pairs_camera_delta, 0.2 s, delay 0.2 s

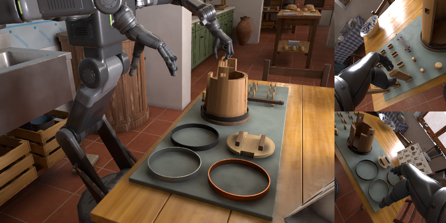R -44 -116 803, 2 91 41, 100 -6 8, 96, tips 15 -12 123, 21 106 124, 4 106 125, -13 107 122, -28 104 102. L 266 -267 1378, -7 89 44, -91 -24 34, 29, tips 15 -25 124, 23 -69 126, 6 -69 125, -10 -40 66, -21 -39 59. Base. Camera 1315, -2 -91 -41

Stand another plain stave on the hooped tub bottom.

R: position x=+0 y=+0 z=+0 | L: position x=+0 y=+7 z=+2 grip=-5 thumb thumb_x=+0 thumb_y=-4 thumb_z=+1 index index_x=+0 index_y=+6 index_z=+0 middle middle_x=+0 middle_y=+5 middle_z=+1 ring ring_x=+0 ring_y=+0 ring_z=+0 little little_x=+0 little_y=+0 little_z=+0 | base forward=+0 left=+0 turn_left=+0.0
